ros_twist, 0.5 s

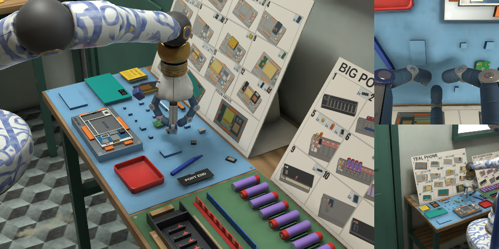R 530 -143 45, -1 1 -100, 51 86 0, 18, tips 0 -17 133, 15 9 133, -15 8 133. Base. Camera 40 -1073 717, 42 74 -53, 87 -49 0

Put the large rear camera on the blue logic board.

twist: {linear: {x: 0.068, y: -0.043, z: -0.049}, angular: {x: 0.01, y: 0.00, z: 0.00}}
gripper: {position: 0.019}
thumb: {thumb_x: 0.000, thumb_y: 0.000, thumb_z: 0.000}
index: {index_x: 0.000, index_y: 0.000, index_z: 0.000}
middle: {middle_x: 0.000, middle_y: 0.000, middle_z: 0.000}
cmd_vel: {linear: {x: 0.000, y: 0.000}, angular: {z: 0.000}}
